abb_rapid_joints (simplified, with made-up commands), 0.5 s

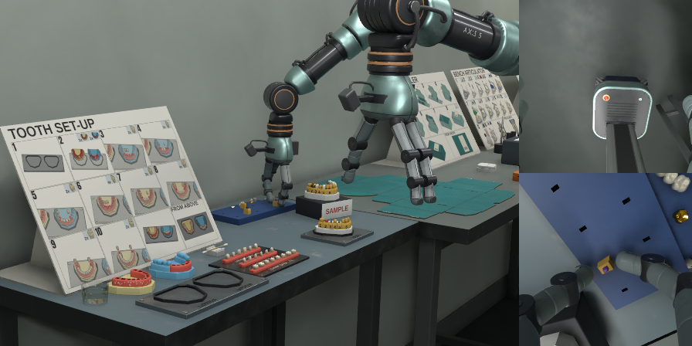R joints -27 50 68 63 -50 80, 213 -598 852, 0 0 -100, -20 -98 0, 61, tips 0 -19 145, 12 17 145, -12 102 129. L joints 31 -12 73 -11 -105 94, 572 144 1061, 0 0 -100, 0 -100 0, 126, tips 0 75 145, 12 -74 147, -12 -74 147. Torso joints 945. Base. Camera 1363 995 1293, -56 -81 -19, -83 56 2
T_ROB_R: MoveAbsJ [-27.2,50.4,68.1,62.7,-50.5,79.7], v10, fine, tool0;
T_ROB_R: g_MoveTo 61.0;
T_ROB_R: Set_thumb [0.0,-18.8,145.3];
T_ROB_R: Set_index [11.5,16.6,145.2];
T_ROB_R: Set_middle [-11.5,102.0,129.2];
T_ROB_L: MoveAbsJ [31.5,-12.1,73.2,-10.6,-105.0,93.6], v10, fine, tool0;
T_ROB_L: g_MoveTo 126.1;
T_ROB_L: Set_thumb [0.0,75.1,145.4];
T_ROB_L: Set_index [11.5,-74.1,146.5];
T_ROB_L: Set_middle [-11.5,-74.1,146.5];
Set_torso [945.0];
Set_base [0.0,0.0,0.0];

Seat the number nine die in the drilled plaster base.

T_ROB_R: MoveAbsJ [-27.1,50.3,68.0,62.5,-50.4,79.7], v10, fine, tool0;
T_ROB_R: g_MoveTo 52.8;
T_ROB_R: Set_thumb [0.0,-12.6,144.1];
T_ROB_R: Set_index [11.5,12.2,143.4];
T_ROB_R: Set_middle [-11.5,102.0,129.3];
Set_base [0.1,0.0,0.0];
